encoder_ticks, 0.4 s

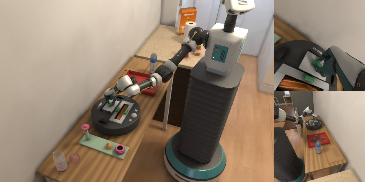R joints 46 18 52 -22 -87 69, 568 -500 125, -1 0 -100, 13 -99 -1, 2, tips 15 34 124, 16 59 126, 6 44 68, -10 40 59, -21 40 54. Torso joints 424. Base. Camera 1417 250 1126, -66 -42 -62, -55 84 1
2572,2252,2642,1794,1060,2835,2,15,34,124,16,59,126,6,44,68,-10,40,59,-21,40,54,424,0,0,2048

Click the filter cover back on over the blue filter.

2613,2281,2520,1810,1161,2829,0,16,44,121,17,49,122,6,44,64,-10,41,57,-21,41,51,424,0,0,2048
